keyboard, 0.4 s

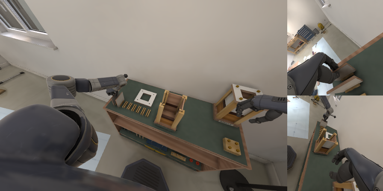R 433 367 192, 0 100 -1, -63 1 77, 28, tips 14 25 125, 24 68 125, 6 69 125, -10 40 66, -21 39 59. L -249 627 540, 0 100 0, 92 0 -40, 2, tips 15 -38 124, 23 -54 126, 7 -54 125, -9 -40 61, -21 -40 55. Base. Camera 752, 0 76 65, 100 0 0

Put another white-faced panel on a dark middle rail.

R> x1 L> a19 r61 s5 e11 x2 ring -1 -1 -3 little 0 -1 -3
